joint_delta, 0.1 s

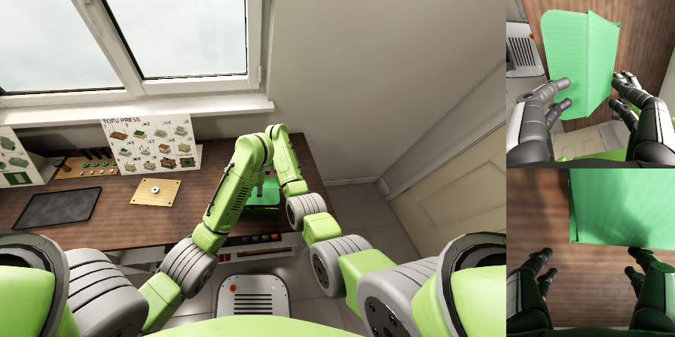R joints -12 27 22 51 137 123 53, 605 -92 77, 0 0 -100, -10 99 0, 112, tips 18 -64 147, 18 64 147, -18 64 147, -18 -64 147. L joints -33 -24 82 67 110 150 -33, 447 -4 240, 24 0 -97, 97 -1 24, 60, tips 19 38 147, 18 -38 147, -18 -38 147, -18 38 146. Torso joints 762. Base. Head 0 54. Camera 106 0 799, 59 0 -81, 0 -100 0

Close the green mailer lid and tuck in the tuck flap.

R499498500501500500501499t500500500i500500500m500500500r500500500 L516514505446509530477501t500500500i500500500m500500500r500500500 B500500500
